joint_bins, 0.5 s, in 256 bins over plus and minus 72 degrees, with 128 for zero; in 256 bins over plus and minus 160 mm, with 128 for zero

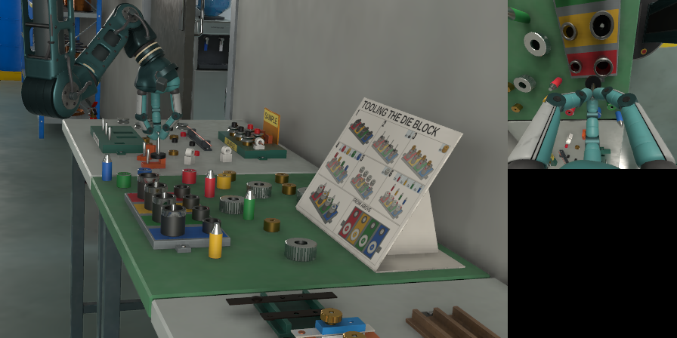R joints -46 -4 130 -44 -109 -119, 321 139 955, 6 2 -100, -81 58 -4, 2, tips 0 -9 152, 8 5 152, -7 4 152. Torso joints 766. Base. Camera -43 -1561 1296, 32 92 -23, 95 -31 6

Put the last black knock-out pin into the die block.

127 117 130 131 136 134 5 128 128 128 128 128 128 128 128 128 128 128 128 128
